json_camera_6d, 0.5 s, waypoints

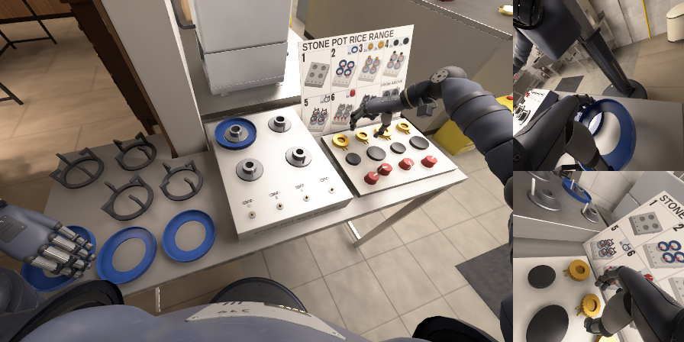R 367 -138 674, 0 58 81, -85 -43 31, 60, tips 15 10 124, 24 85 126, 6 85 125, -10 40 66, -21 39 60. L -424 183 431, 0 58 81, -90 -35 25, 96, tips 16 24 117, 22 -117 118, 4 -116 120, -12 -112 119, -28 -106 101. Base. Camera 524, 0 -58 -81
{"right": {"position": [0.367, -0.138, 0.674], "rotation": [-0.530, 0.689, -0.494, -0.848, -0.432, 0.307], "gripper": 0.060, "thumb": [0.015, 0.010, 0.124], "index": [0.024, 0.085, 0.126], "middle": [0.006, 0.085, 0.125], "ring": [-0.010, 0.040, 0.066], "little": [-0.021, 0.039, 0.060]}, "left": {"position": [-0.424, 0.183, 0.431], "rotation": [-0.433, 0.734, -0.523, -0.901, -0.352, 0.252], "gripper": 0.096, "thumb": [0.016, 0.024, 0.117], "index": [0.022, -0.117, 0.118], "middle": [0.004, -0.116, 0.120], "ring": [-0.012, -0.112, 0.119], "little": [-0.028, -0.106, 0.101]}, "base": [0.000, 0.000, 0.000]}

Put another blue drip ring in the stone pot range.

{"right": {"position": [0.366, -0.138, 0.675], "rotation": [-0.530, 0.689, -0.495, -0.848, -0.432, 0.307], "gripper": 0.060, "thumb": [0.015, 0.010, 0.124], "index": [0.024, 0.085, 0.126], "middle": [0.006, 0.084, 0.125], "ring": [-0.010, 0.040, 0.066], "little": [-0.021, 0.038, 0.060]}, "left": {"position": [-0.327, 0.099, 0.452], "rotation": [-0.192, 0.797, -0.573, -0.981, -0.153, 0.115], "gripper": 0.096, "thumb": [0.012, 0.008, 0.122], "index": [0.020, -0.101, 0.124], "middle": [0.005, -0.108, 0.122], "ring": [-0.012, -0.109, 0.120], "little": [-0.028, -0.106, 0.101]}, "base": [0.000, 0.000, 0.000]}
